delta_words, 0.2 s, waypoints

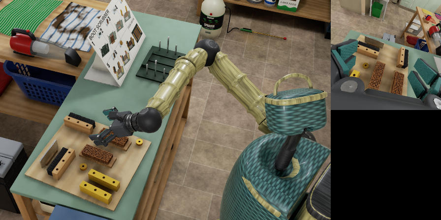R -179 1181 952, -79 55 27, 30 -3 95, 112. Camera 1417, 4 75 66, 100 -5 0

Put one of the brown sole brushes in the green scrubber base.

R right 4 down 4 away 7 tipnear 2 cw 2 tipright 2
